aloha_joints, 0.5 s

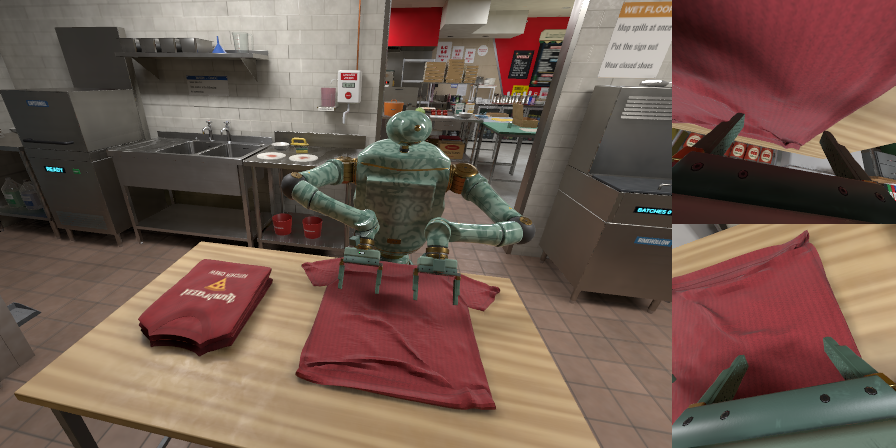R joints 107 29 -108 110 -158 85 71, 588 -101 875, 63 0 -78, -2 -100 -2, 105. L joints 83 35 -80 112 69 -103 -70, 591 131 875, 63 2 -78, -5 100 -1, 105. Torso joints 232. Base. Camera 1360 -25 1467, -88 -17 -43, -20 98 2
[1.442, 0.609, -1.388, 1.953, 1.196, -1.801, -1.225, 0.95, 1.860, 0.511, -1.886, 1.926, -2.753, 1.480, 1.234, 0.95, 0.232, 0.000, 0.000, 0.000]

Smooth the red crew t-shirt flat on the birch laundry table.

[1.438, 0.605, -1.395, 1.940, 1.157, -1.768, -1.277, 0.95, 1.855, 0.509, -1.894, 1.917, -2.773, 1.457, 1.218, 0.95, 0.232, 0.000, 0.000, 0.000]
